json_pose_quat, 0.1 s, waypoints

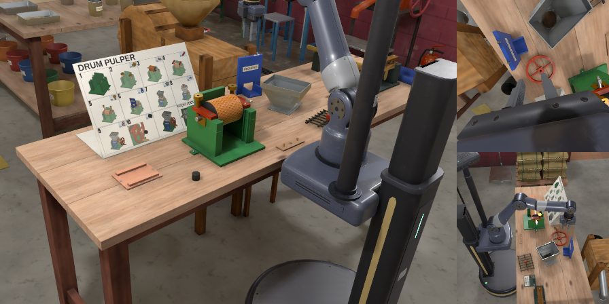R 619 -125 267, -1 0 -100, -98 19 1, 36. Base. Camera -574 1117 775, 61 -60 -51, -68 -74 6
{"arm": {"position": [0.619, -0.125, 0.267], "rotation": [0.004, 0.635, -0.773, -0.002], "gripper": 0.036}, "base": [0.000, 0.000, 0.000]}

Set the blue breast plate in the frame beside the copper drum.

{"arm": {"position": [0.648, -0.167, 0.257], "rotation": [0.004, 0.636, -0.772, 0.001]}, "base": [0.000, -0.001, 0.000]}
